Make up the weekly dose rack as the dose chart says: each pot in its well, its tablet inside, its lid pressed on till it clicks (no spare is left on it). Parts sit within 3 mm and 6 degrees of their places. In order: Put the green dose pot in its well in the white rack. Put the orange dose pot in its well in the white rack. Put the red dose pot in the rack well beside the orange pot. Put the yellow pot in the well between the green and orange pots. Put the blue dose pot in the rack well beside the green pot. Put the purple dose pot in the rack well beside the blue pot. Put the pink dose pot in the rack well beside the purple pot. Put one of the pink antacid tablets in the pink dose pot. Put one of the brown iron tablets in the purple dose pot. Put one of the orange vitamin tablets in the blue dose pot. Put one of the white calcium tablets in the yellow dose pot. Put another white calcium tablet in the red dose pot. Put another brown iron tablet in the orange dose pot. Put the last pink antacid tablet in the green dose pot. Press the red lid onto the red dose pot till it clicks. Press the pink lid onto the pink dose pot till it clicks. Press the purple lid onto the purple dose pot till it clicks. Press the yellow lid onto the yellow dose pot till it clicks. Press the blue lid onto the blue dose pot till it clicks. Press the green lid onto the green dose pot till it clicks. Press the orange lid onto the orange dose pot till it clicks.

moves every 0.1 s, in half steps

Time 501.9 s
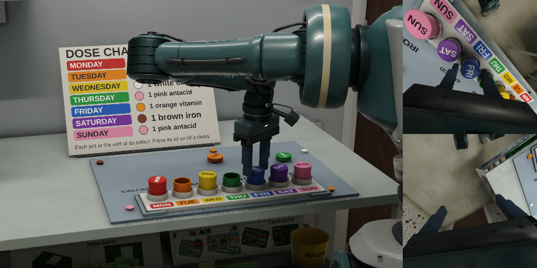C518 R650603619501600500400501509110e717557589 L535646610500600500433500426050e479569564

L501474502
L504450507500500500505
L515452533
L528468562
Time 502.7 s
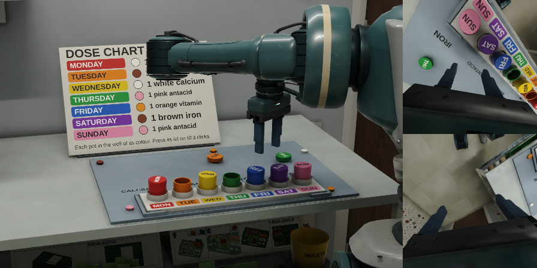C518 R650603619501600500400501509110e717557589 L544639631500600500433500426055e488573582

L537526585e555512568
L538524587
L539526584
L537528581
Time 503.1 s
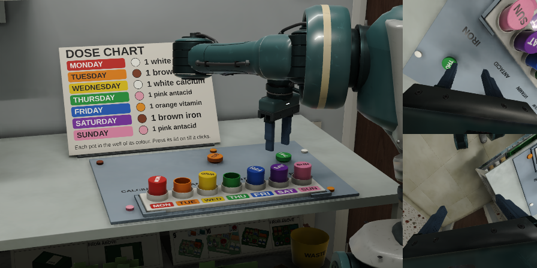C518 R650603619501600501400501509110e717557589 L552645649500600499433499426055e501576596

L530532566
L523534549
L509524527
hold
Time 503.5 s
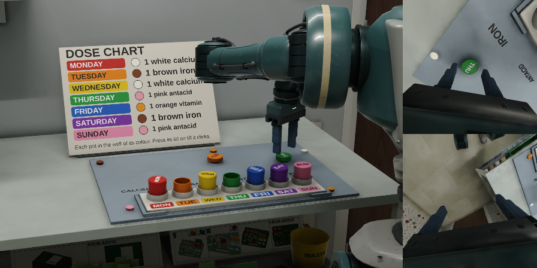C518 R650603619501600500400501509110e717557589 L557651660500600499433499426055e511580603

hold
hold
L500514500
L500526500
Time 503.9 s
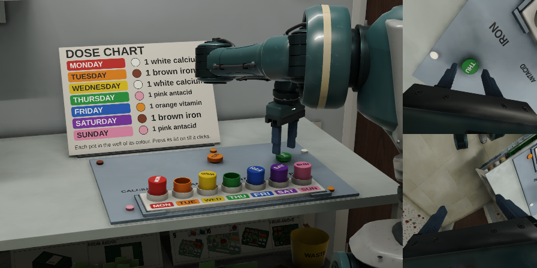C518 R650603619501600500400501509110e717557589 L557652660500600500433500426055e511580603

L502524499
L500514500500500500479
L500508500
L500504500
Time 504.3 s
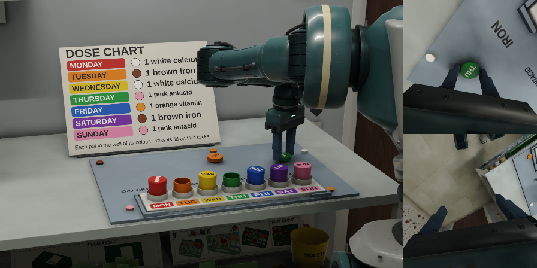C518 R650603619501600500400501509110e717557589 L557656660500600500433500426041e512582603

hold
hold
L489484481500500500493
L474466460500500500504
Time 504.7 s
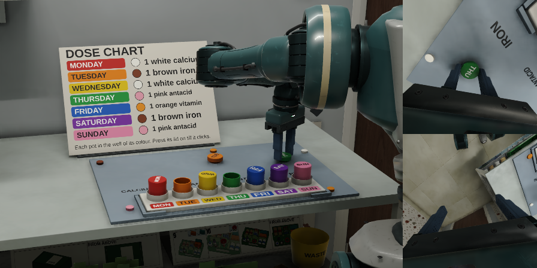C518 R650603619501600500400501509110e717557589 L557655660500600500433500426039e510581602

L457460440
L447466424
L444470419
L443472417
